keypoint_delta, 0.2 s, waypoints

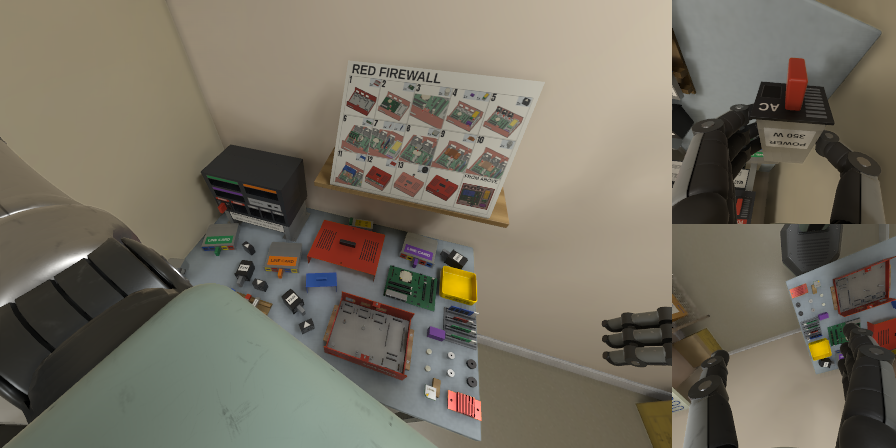R 411 323 45, 0 100 0, -83 0 56, 126, tips 0 -75 145, 23 74 147, 0 74 147, -23 74 147. L -537 720 377, 5 91 40, -100 1 9, 49, tips 0 38 145, 23 -29 147, 0 -29 147, -23 -29 147. Base. Camera 1653, 0 76 64, 100 0 0

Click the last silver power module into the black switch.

R501500499500501501500500501 L519472518519499503489500502t500467489i500520494m500519495r500519495 B500500500
